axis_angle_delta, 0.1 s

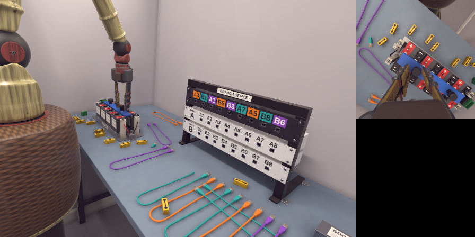R 491 102 146, 0 0 -100, -48 88 0, 36. Base. Camera -89 -748 440, 73 60 -33, 65 -75 9

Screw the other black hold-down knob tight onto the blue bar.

position: 0.0 0.0 0.1; rotation: 0.26 -0.10 0.96 0.8; gripper: 3.7
base: 0.0 0.0 0.0
